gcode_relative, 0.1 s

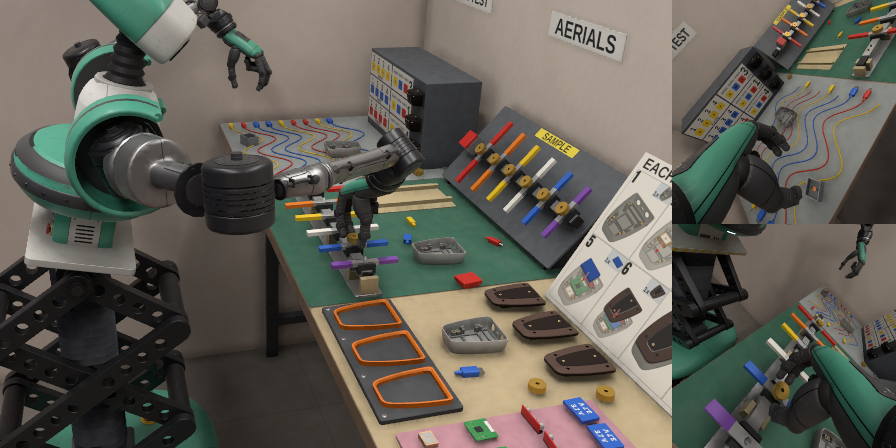R 464 -223 75, 0 1 -100, -22 98 1, 33, tips 15 23 124, 24 71 125, 6 71 125, -10 40 66, -21 39 60. L 399 499 174, 0 1 -100, -90 43 0, 50, tips 15 -14 125, 24 -79 125, 7 -80 125, -10 -40 66, -21 -39 59. Base. Camera 64 -1384 670, 27 86 -42, 96 -28 4

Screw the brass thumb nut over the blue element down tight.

T1 G91 G1 X0.1 Y0.6 Z-0.3 A-0.2 B0.4 C11.7 S33.7
T2 G91 G1 X0.0 Y0.0 Z0.0 A0.0 B0.0 C0.0 S49.9
